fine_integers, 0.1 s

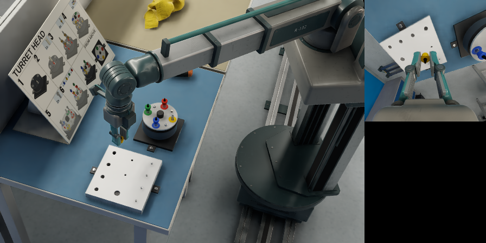R 716 329 931, 0 0 -100, -74 -68 0, 17. Camera 724 1187 2065, -13 -62 -78, -99 12 7
71638,32916,93073,-28732,12628,-8,1673

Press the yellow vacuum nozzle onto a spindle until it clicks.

65724,29192,94473,-28742,12633,13,0
